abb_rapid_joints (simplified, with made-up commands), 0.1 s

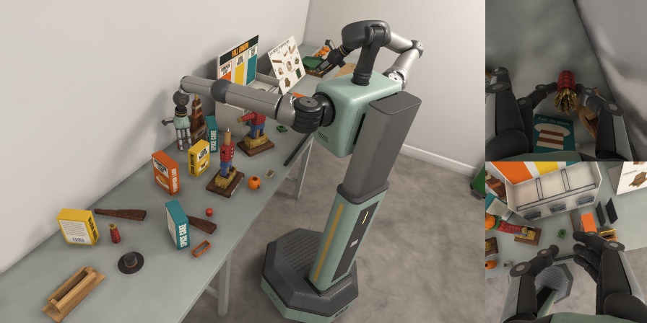R joints 113 71 -72 141 -83 9 -121, 458 -228 383, 53 26 -81, 31 -94 -10, 22, tips 0 -21 145, 23 19 146, 0 19 146, -23 19 146. L joints 92 32 -127 40 -67 24 -86, 657 472 66, 0 7 -100, 99 -14 -1, 23, tips 0 21 144, 23 -91 139, 0 -20 146, -23 -93 137. Torso joints 727. Base. Camera -651 1045 1095, 62 -46 -63, -56 -83 6
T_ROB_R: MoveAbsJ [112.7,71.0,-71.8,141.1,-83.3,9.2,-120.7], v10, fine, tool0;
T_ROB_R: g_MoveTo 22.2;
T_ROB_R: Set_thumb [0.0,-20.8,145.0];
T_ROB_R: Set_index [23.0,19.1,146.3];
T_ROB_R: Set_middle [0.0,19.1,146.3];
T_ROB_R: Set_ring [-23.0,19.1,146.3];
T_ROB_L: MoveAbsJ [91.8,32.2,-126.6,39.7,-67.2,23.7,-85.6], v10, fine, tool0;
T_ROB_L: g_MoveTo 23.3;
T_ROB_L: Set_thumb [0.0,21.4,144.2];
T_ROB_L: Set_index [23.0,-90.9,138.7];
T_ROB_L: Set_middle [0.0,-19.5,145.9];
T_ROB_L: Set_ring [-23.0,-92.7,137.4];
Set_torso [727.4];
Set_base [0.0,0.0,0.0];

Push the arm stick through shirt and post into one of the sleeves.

T_ROB_R: MoveAbsJ [118.8,66.1,-83.0,131.2,-80.2,12.4,-111.4], v500, fine, tool0;
T_ROB_R: g_MoveTo 22.7;
T_ROB_R: Set_thumb [0.0,-20.7,145.1];
T_ROB_R: Set_index [23.0,19.4,146.4];
T_ROB_R: Set_middle [0.0,19.4,146.4];
T_ROB_R: Set_ring [-23.0,19.4,146.4];
T_ROB_L: MoveAbsJ [94.5,33.8,-125.6,36.3,-71.0,32.6,-87.2], v200, fine, tool0;
T_ROB_L: g_MoveTo 8.5;
T_ROB_L: Set_thumb [0.0,4.4,138.2];
T_ROB_L: Set_index [23.0,-88.9,139.7];
T_ROB_L: Set_middle [0.0,6.5,134.9];
T_ROB_L: Set_ring [-23.0,-89.4,139.5];
Set_base [0.0,-0.1,0.0];
